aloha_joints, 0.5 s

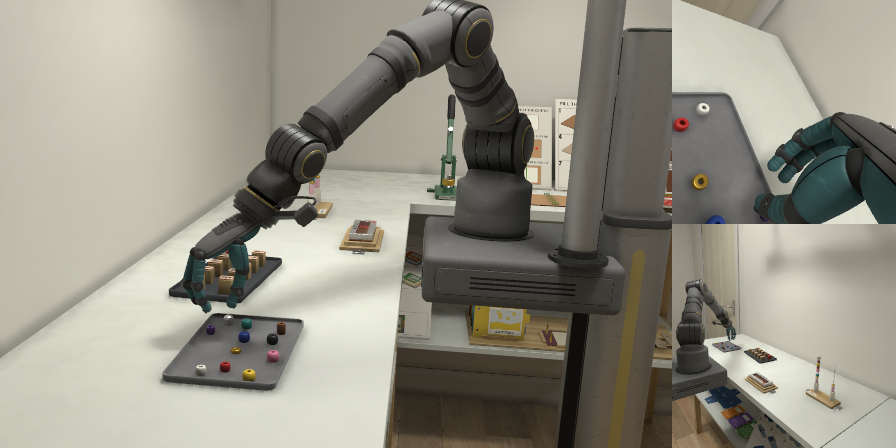R joints -66 41 -21 90 -6 17 31, 437 411 861, 0 0 -100, 88 47 0, 20, tips 13 23 104, 20 56 105, 5 55 105. Torso joints 517. Base. Camera 181 1262 1174, 12 -97 -23, -99 -13 3
[-1.152, 0.714, -0.364, 1.575, -0.108, 0.292, 0.546, 0.25, 0.013, 0.023, 0.104, 0.020, 0.056, 0.105, 0.005, 0.055, 0.105, 0.517, 0.000, 0.000, 0.000]

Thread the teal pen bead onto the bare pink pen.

[-0.756, 0.457, 0.016, 1.857, -0.115, 0.177, 0.131, 0.25, 0.013, 0.023, 0.104, 0.020, 0.056, 0.106, 0.005, 0.056, 0.105, 0.517, 0.000, 0.000, 0.000]
